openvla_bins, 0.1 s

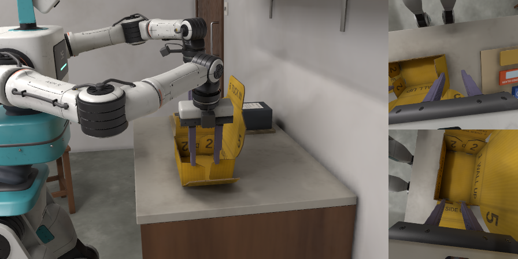R 28 77 1129, 0 85 53, 99 -7 12, 50. L -2 -51 1338, 0 91 41, -14 -41 90, 51. Base. Camera 1337, -2 -95 -31

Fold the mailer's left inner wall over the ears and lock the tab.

128 128 128 128 128 128 101 128 137 127 113 129 126 103 128 128 128
